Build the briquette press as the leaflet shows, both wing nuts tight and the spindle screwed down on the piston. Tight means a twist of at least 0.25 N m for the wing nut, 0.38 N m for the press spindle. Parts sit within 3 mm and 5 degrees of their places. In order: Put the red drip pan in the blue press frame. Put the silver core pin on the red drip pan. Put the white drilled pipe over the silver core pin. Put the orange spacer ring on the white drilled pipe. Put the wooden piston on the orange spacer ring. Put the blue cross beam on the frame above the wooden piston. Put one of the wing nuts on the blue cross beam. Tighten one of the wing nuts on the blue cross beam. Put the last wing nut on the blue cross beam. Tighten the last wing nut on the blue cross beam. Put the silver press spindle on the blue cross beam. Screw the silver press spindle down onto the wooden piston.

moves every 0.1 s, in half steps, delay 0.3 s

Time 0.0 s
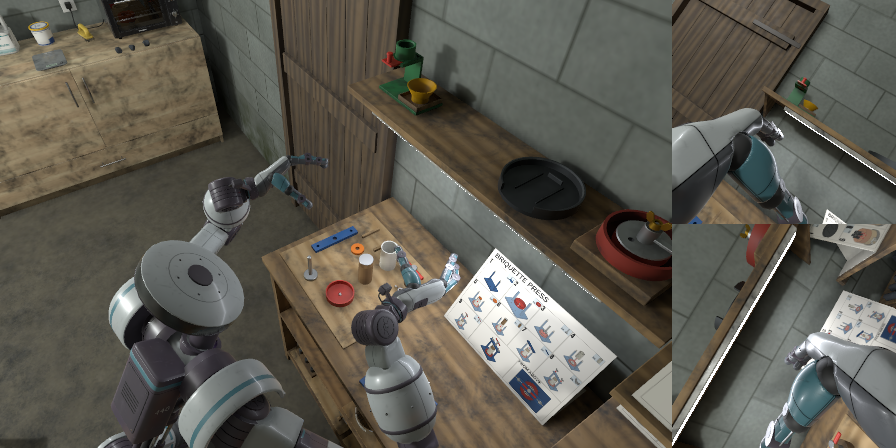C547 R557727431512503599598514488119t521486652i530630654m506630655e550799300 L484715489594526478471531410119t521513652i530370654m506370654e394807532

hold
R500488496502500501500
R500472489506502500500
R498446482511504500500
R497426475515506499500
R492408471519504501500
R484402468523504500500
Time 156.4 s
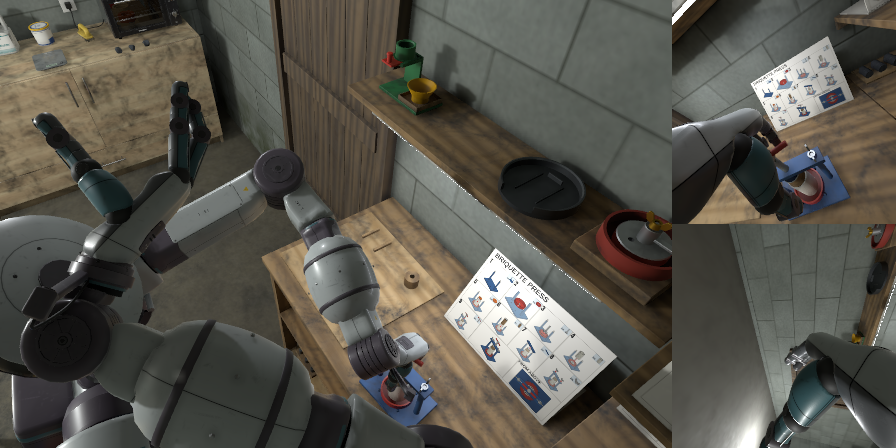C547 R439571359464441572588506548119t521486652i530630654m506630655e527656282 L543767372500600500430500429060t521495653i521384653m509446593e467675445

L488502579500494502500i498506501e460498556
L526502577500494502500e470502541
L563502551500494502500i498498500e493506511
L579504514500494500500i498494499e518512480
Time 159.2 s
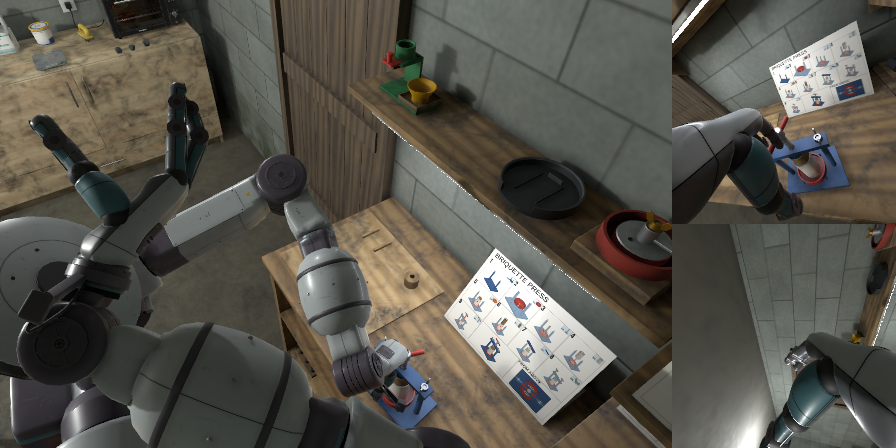C547 R438571358464441572588505548119t521486652i530630654m506630655e527656282 L531769370501600500445501416056t521495653i524391655m509446593e468676444

L581502478500494500500i499492500e531512453
L562504444i500493499e541514436
L523502420502498498500i501495499e539510434
L484502420502498498500e530506447
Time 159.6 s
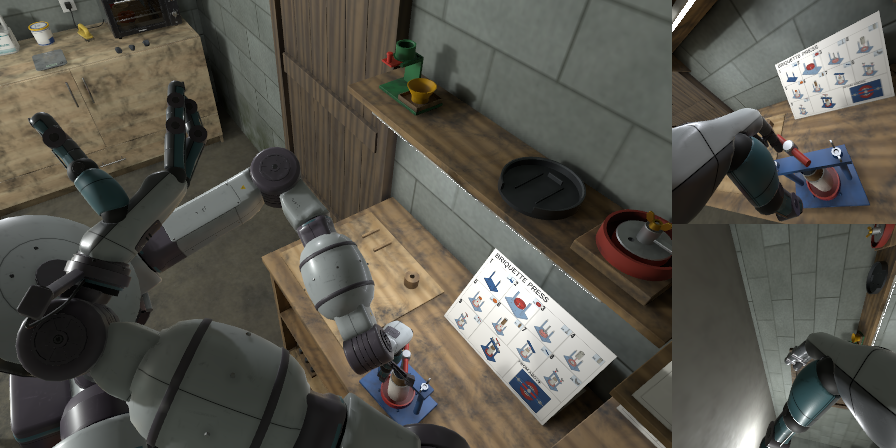C547 R437571360464441572588505548119t521486652i530630654m506630655e527656282 L538769381500600500449500414054t521495653i520395655m509446593e466677449

L446500442500496498500i502503501e513500473
L426500474i502506501e496494504
L422502518500496500500i501508501e480492536
L440502552500496500500i499509501e470492555
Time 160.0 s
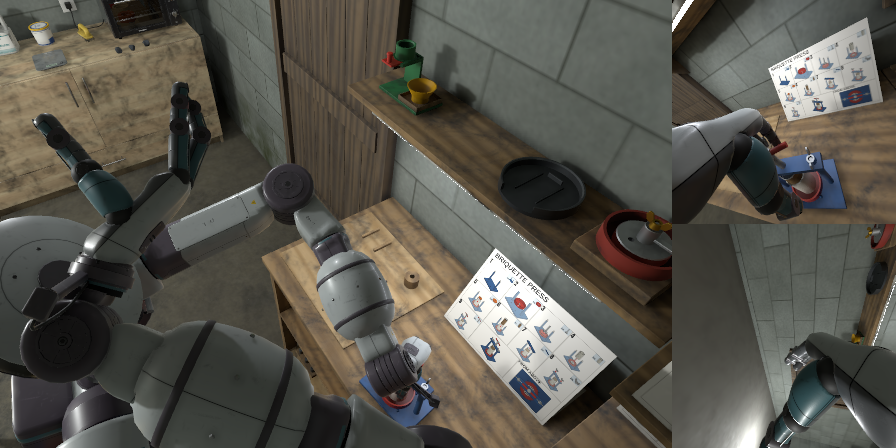C547 R439571359464441572588506548119t521486652i530630654m506630655e527656282 L545770369500600500451500413060t521495653i520383653m509446593e473679437

L476502576500494502500e468496559
L516502580500494502500e471500549
L544502561500494502500i498497500e486504523
L557502534i498494500e500506500
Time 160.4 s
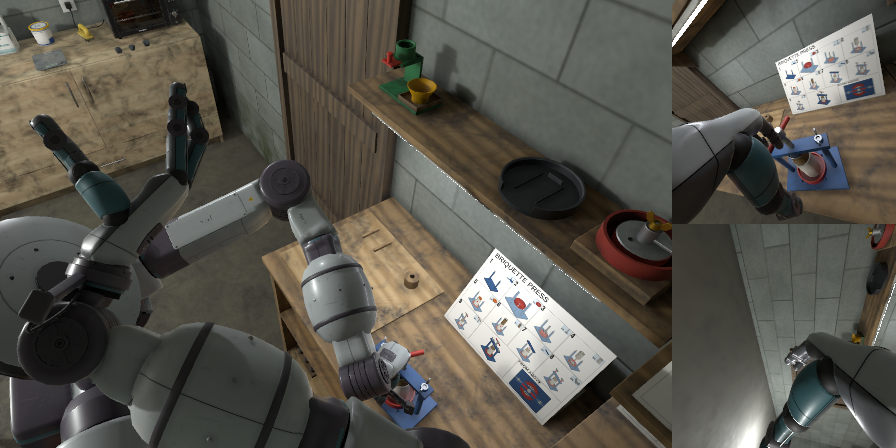C547 R438571358464441572588505548119t521486652i530630654m506630655e527656282 L533770368501600500453501412057t521495653i524390655m509446593e470678441

L553502508500496500500i499493499e512506483
L541502494i500493499
Li501494499
L508500499i502496500
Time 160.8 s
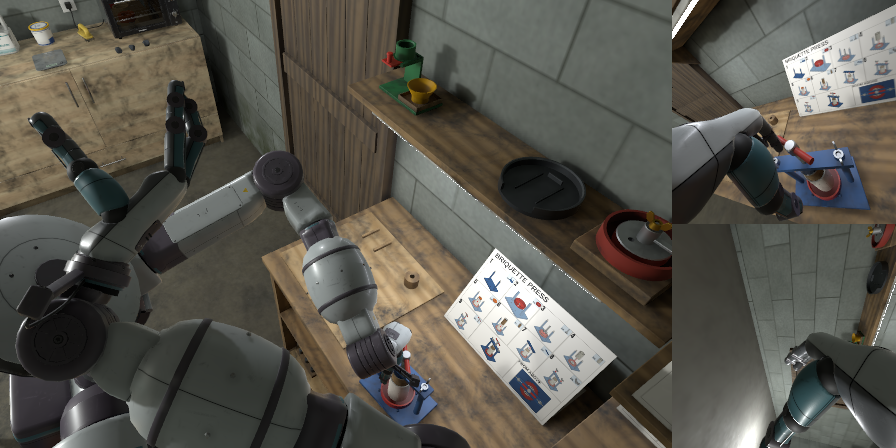C547 R438571359464441572588505548119t521486652i530630654m506630655e527656282 L536770381500600500456500410054t521495653i521395655m509446593e467678447

hold
hold
Lt500499500i502500500
L504500502t500496500i501505500
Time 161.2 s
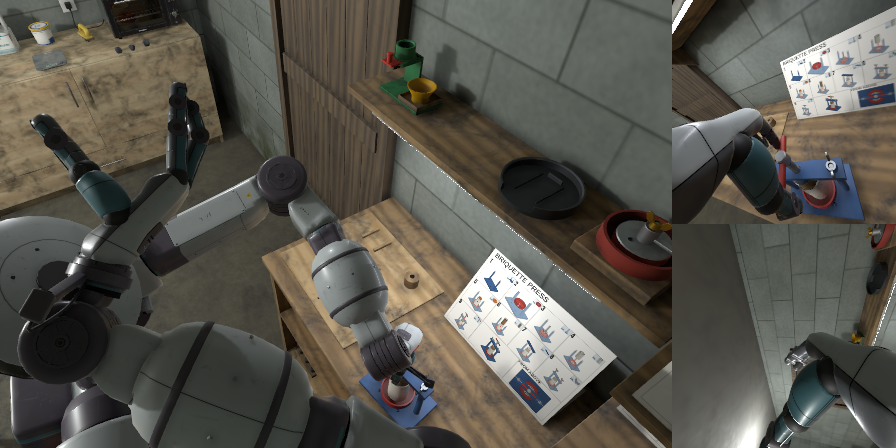C547 R438571359464441572588506548119t521486652i530630654m506630655e527656282 L542770381500600500457500410057t521495653i520388654m509446593e468679445

L505500509t500492500i500509500
L507500511t500490500i500511500
L505500511t500489500i500512500
L505500509t500490500i501512500
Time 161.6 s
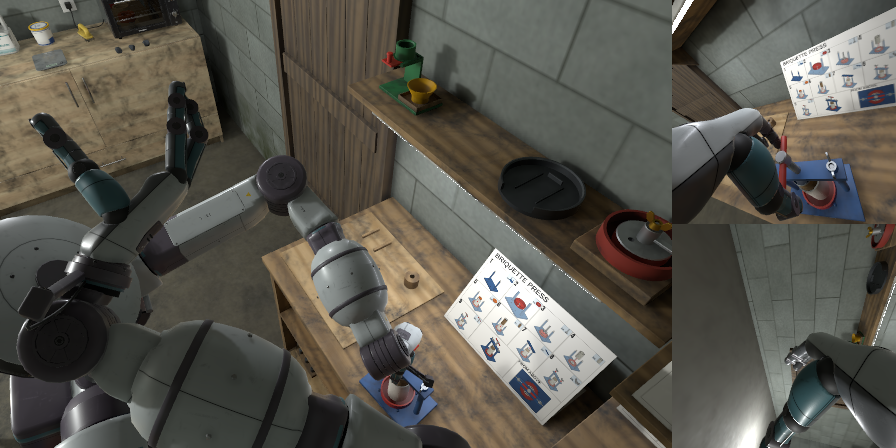C547 R438571359464441572588506548119t521486652i530630654m506630655e527656282 L542770381500600500457500410056t521493653i521388654m509446593e468679445

L505500507t500499500i501505500
L505502507t500485498i502517499m500500498
L503502506t502471494i505531494m500501496
L503500508t503463491i506537491
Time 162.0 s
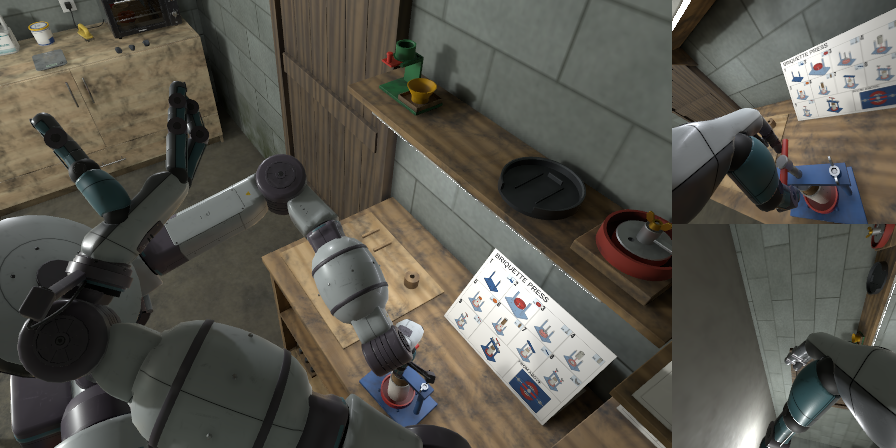C547 R438571359464441572588506548119t521486652i530630654m506630655e527656282 L544770383500600500457500410038t522482653i521400654m509446593e468679446

L503500506500502500500t501475493m500500496
L504498504500516500500t501485496i502515496m500500496
L502500502500532500500t500491498i500507499m500500496
L502500502500546500500t500498500i500501501m500500496e475484532
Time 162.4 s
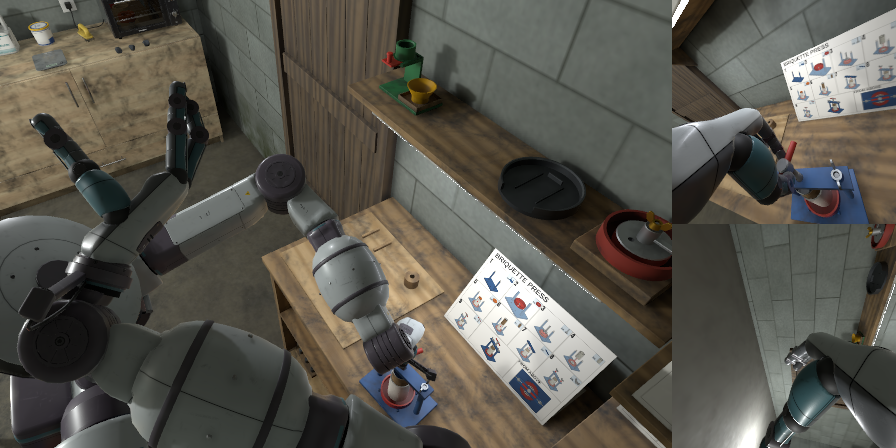C547 R438571359464441572588506548119t521486652i530630654m506630655e527656282 L544770385500600500457500410006t523461650i524422652m509446589e467679447

L502500502500554500500t500501501i499498501m500500496
L502502502500558500500t499503501i499496501m500500496
L500504500498560500500t499504501i499495501m500499497e462494550
L498504500498560500500t498504501m500499500
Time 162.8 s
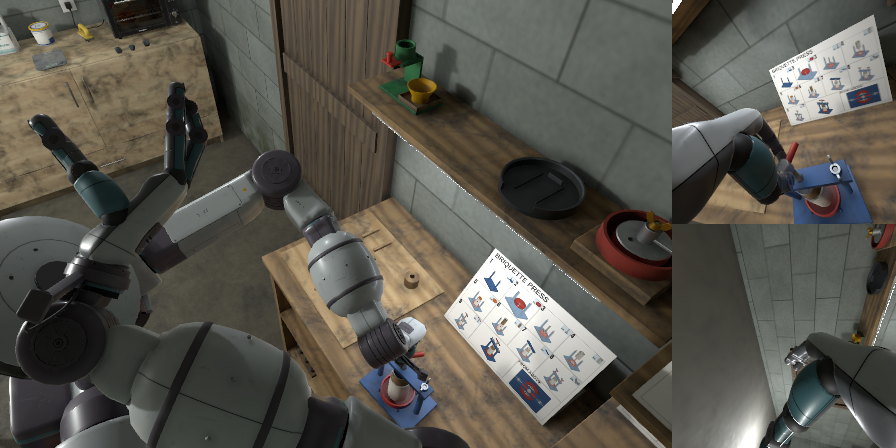C547 R438571359464441572588505548119t521486652i530630654m506630655e527656282 L545770385500600500441500419007t523462651i524422653m509446584e464678451

L498502502498560500500t497504501i500498500m500499503
L498500502498560498500t496503500m500500504e459500546
L498500500498560500500t495508500i499495500m500500505
L498500498498552500500i499495500m500501504
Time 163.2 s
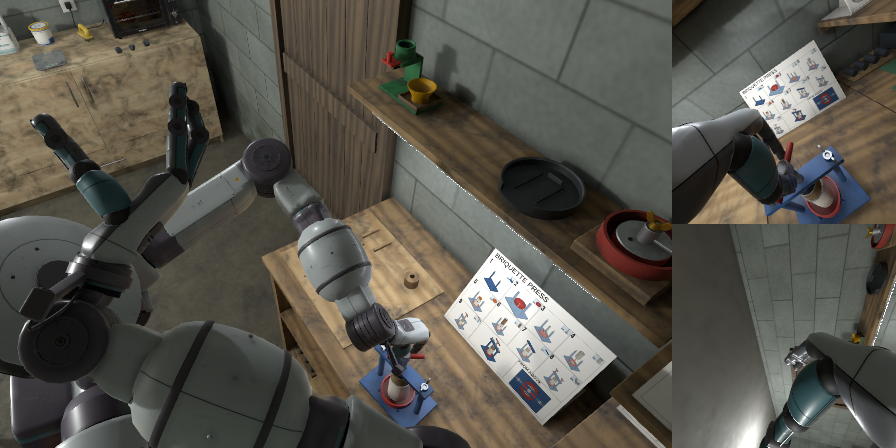C547 R438571359464441572588506548119t521486652i530630654m506630655e527656282 L545770385500600501417500444015t525466652i523416654m509446580e458676459

L500500498496544500500t494506500m500500504
L500500498496536500500t494504500m500500503e478500522
L500500498498532500500i500499500
L500500496498524500500m500500502
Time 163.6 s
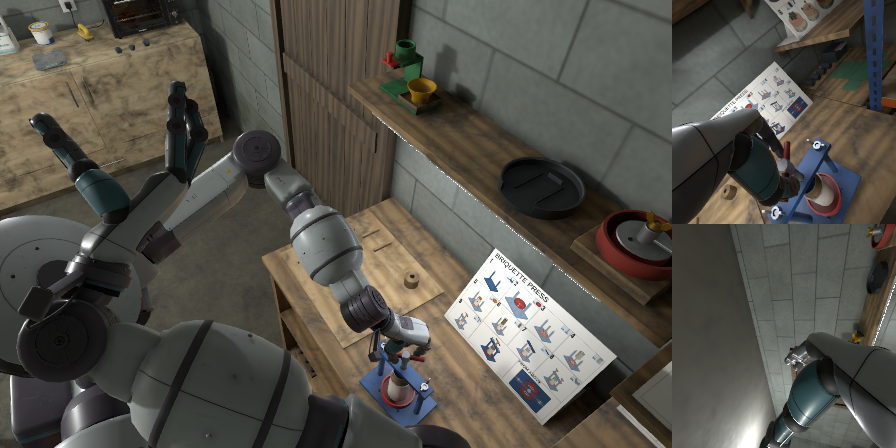C547 R438571359464441572588505548119t521486652i530630654m506630655e527656282 L545770385500600501402500480023t527471653i522411655m509445585e451676466

L500500496498516500500
L500500496498512500500
L500500496500512500500m500500501
L501500494500512500500
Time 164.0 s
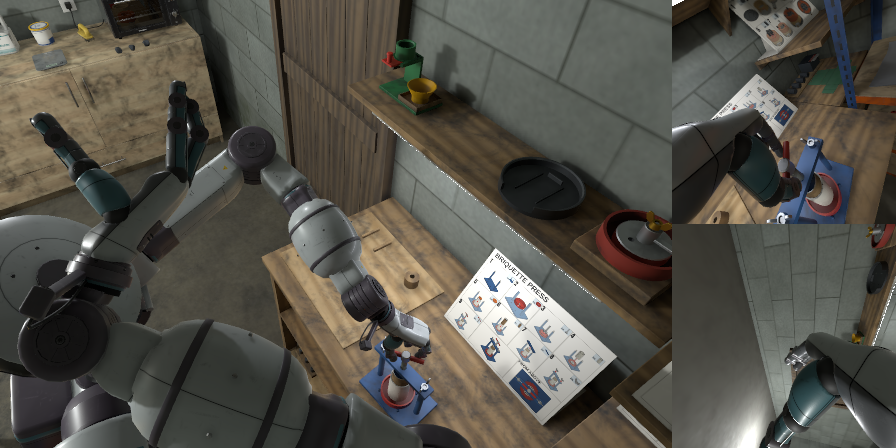C547 R438571359464441572588506548119t521486652i530630654m506630655e527656282 L545770386500600500400500503025t529473653i522409655m509446589e448676469

L501500494500512500500
L498500496498512500500
L498500496498512500500
L499500494500510500500
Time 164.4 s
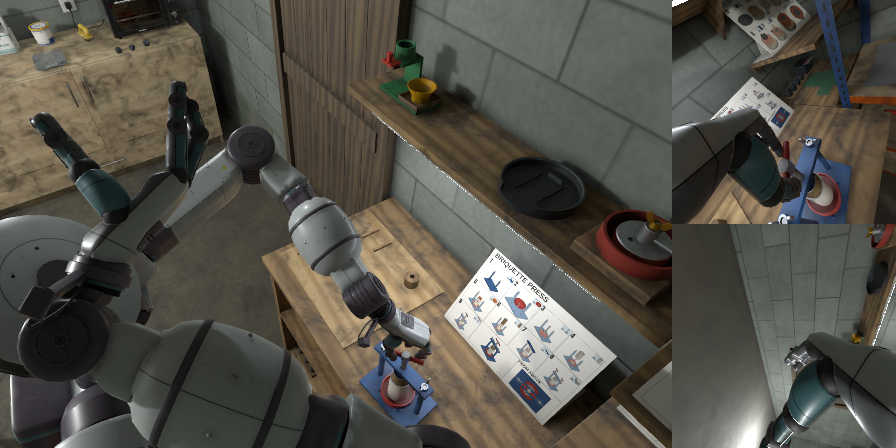C547 R438571359464441572588506548119t521486652i530630654m506630655e527656282 L545770386500600500400500509026t529473653i522409655m509446590e447676470

L499500494500512500500
L500500498500500500500
hold
hold
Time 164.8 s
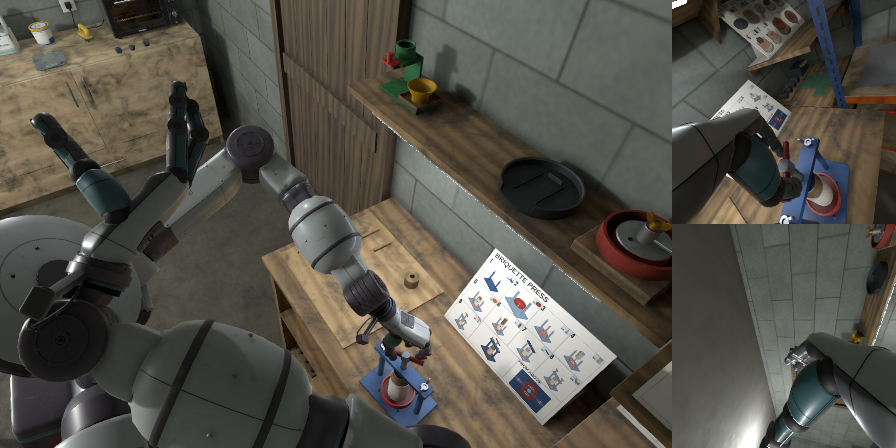C547 R438571359464441572588506548119t521486652i530630654m506630655e527656282 L545770386500600500401500513026t530473653i522408655m509446591e447676471

hold
hold
L500500496500490500500
L501498492500476500500t491509501i499493501m500500501
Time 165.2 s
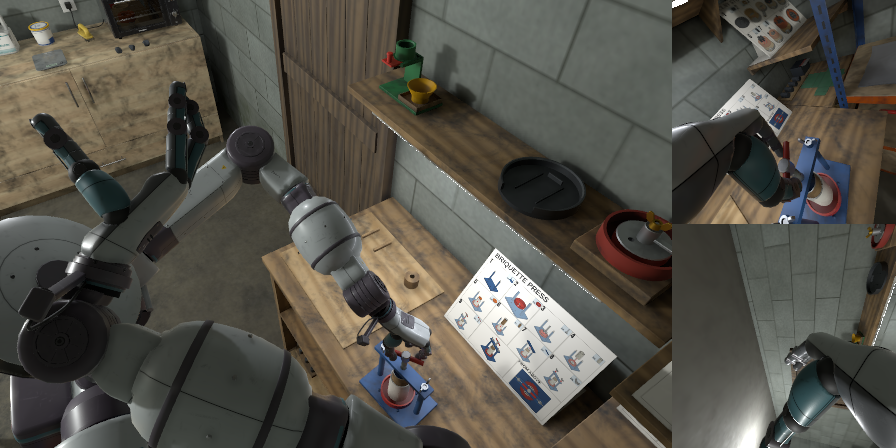C547 R438571359464441572588505548119t521486652i530630654m506630655e527656282 L545770386500600500401500511026t530474653i522408655m509446591e447676471

L501498494500470500500t493521502i500481501m500500502
L500496498500472498500t497530500i500468499e514494485
L500494502502480498500t499530497i501476498
L500486500502488500500i501484497
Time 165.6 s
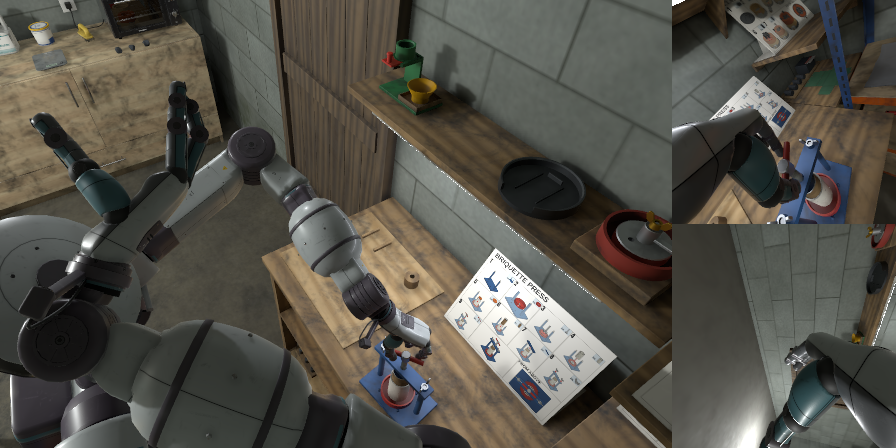C547 R438571359464441572588506548119t521486652i530630654m506630655e527656282 L545770385500600500400500506027t527474653i522408655m509446591e448677470

L500476500i500493498
L500460500500498500500
L498436500t500501500
L494416497e482448498
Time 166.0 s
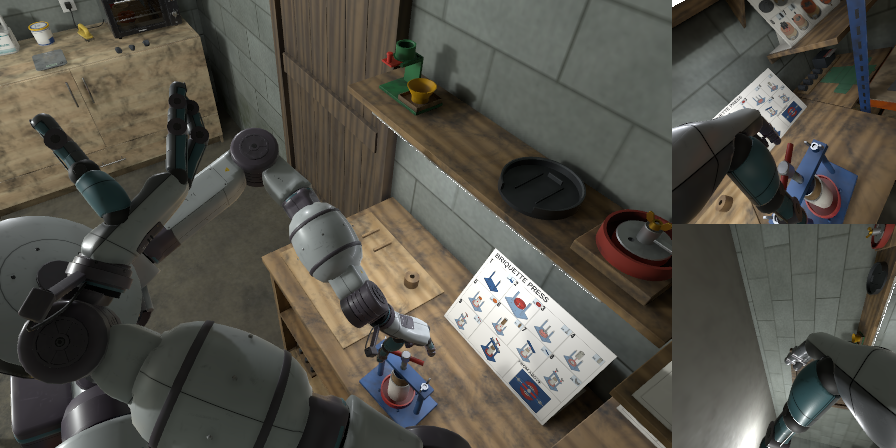C547 R438571359464441572588505548119t521486652i530630654m506630655e527656282 L545769385500600500401500488080t521511652i522374654m509446592e450675467

L488408495e478440498
L483410488e478444498
L481430488e482458498
L485450490
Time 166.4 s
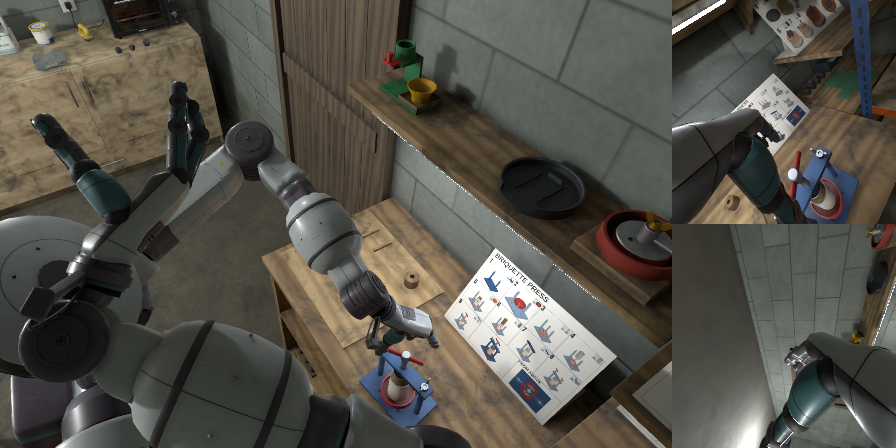C547 R438571359464441572588506548119t521486652i530630654m506630655e527656282 L545757385500600500401500487085t521514652i521370653m509446593e447669468

L492474495
hold
L500500500
hold
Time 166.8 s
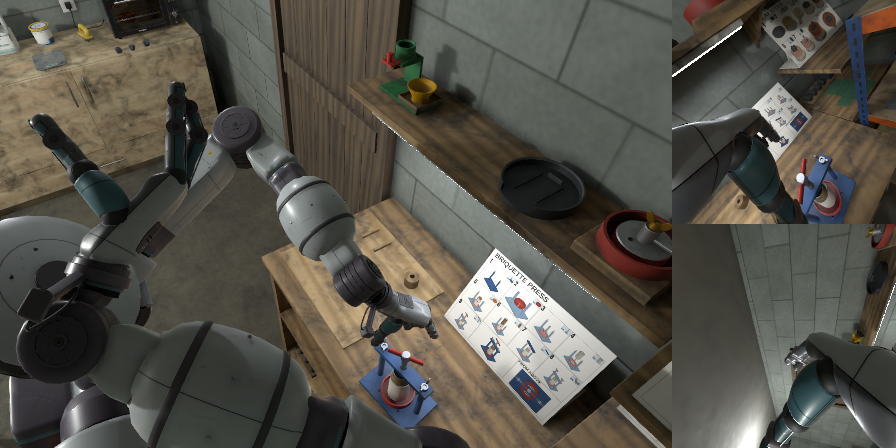C547 R438571359464441572588505548119t521486652i530630654m506630655e527656282 L541742382501600500401501487085t521514652i521370653m509446593e444660467

hold
hold
hold
hold
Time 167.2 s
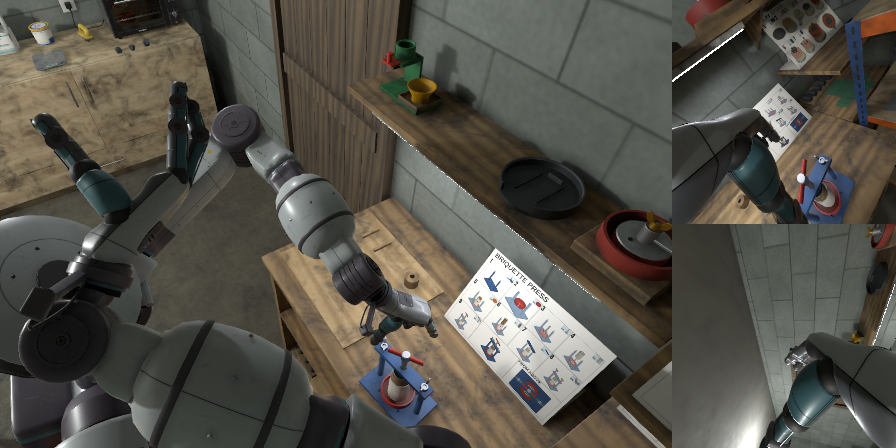C547 R438571359464441572588506548119t521486652i530630654m506630655e527656282 L541741382500600500401500487085t521514652i521370653m509446593e443659467

hold
hold
hold
hold
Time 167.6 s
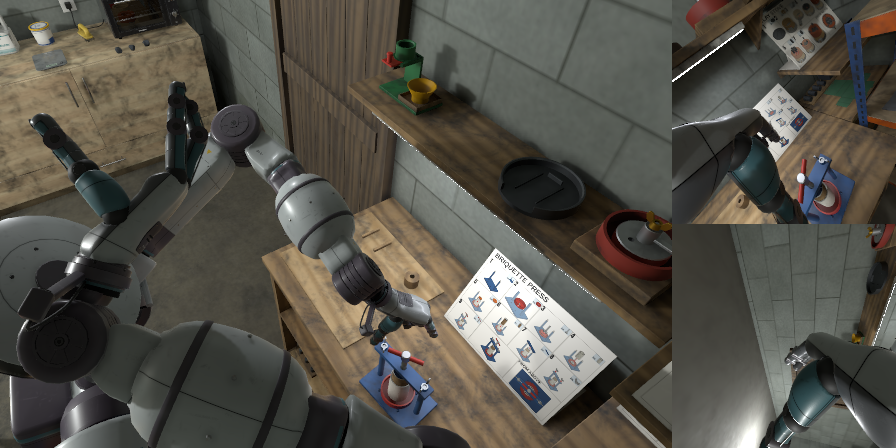C547 R438571359464441572588505548119t521486652i530630654m506630655e527656282 L541741382500600500401500487085t521514652i521370653m509446593e443659467

hold
hold
hold
hold
